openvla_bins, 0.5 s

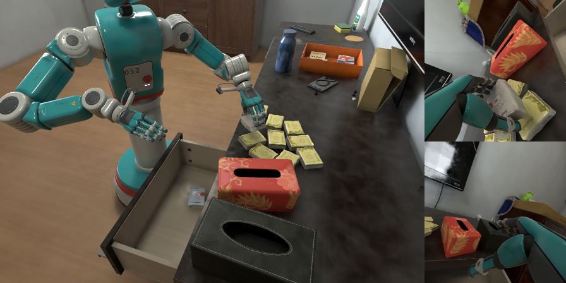R -125 -25 595, 77 49 40, 42 7 -91, 63, tips 10 -8 81, 14 69 82, 3 70 83, -8 70 80, -19 69 68. L 114 -63 735, 17 88 45, -33 -38 86, 62, tips 11 5 82, 14 -67 82, 2 -67 83, -8 -63 80, -18 -61 72. Camera 1022, 0 -76 -65

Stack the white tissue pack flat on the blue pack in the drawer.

88 161 175 104 97 136 255 128 128 128 128 128 128 128 128 128 128 128 128 128 128 128 52 165 106 150 161 180 232 128 128 128 128 128 128 128 128 128 128 128 128 128 128 128
